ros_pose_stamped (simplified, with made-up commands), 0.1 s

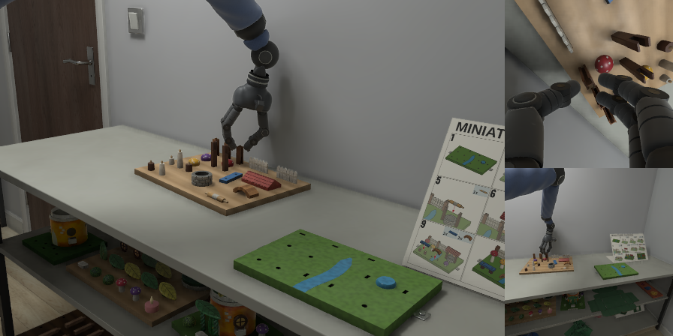R 726 -660 79, -3 26 -97, -63 74 22, 24, tips 0 -24 177, 15 22 178, -15 22 178. Base. Camera -589 -1388 475, 85 44 -30, 47 -88 2
pose: {position: {x: 0.7262, y: -0.6601, z: 0.0786}, orientation: {x: -0.336, y: 0.933, z: 0.127, w: 0.031}}
gripper: {position: 0.0239}
thumb: {thumb_x: 0.0000, thumb_y: -0.0240, thumb_z: 0.1766}
index: {index_x: 0.0152, index_y: 0.0224, index_z: 0.1777}
middle: {middle_x: -0.0152, middle_y: 0.0224, middle_z: 0.1777}
base: {forward: 0.0000, left: 0.0000, turn_left: 0.000}

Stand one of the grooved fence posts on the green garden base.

pose: {position: {x: 0.7257, y: -0.6600, z: 0.0655}, orientation: {x: -0.336, y: 0.933, z: 0.126, w: 0.032}}
gripper: {position: 0.0243}
thumb: {thumb_x: 0.0000, thumb_y: -0.0243, thumb_z: 0.1771}
index: {index_x: 0.0152, index_y: 0.0230, index_z: 0.1776}
middle: {middle_x: -0.0152, middle_y: 0.0230, middle_z: 0.1776}
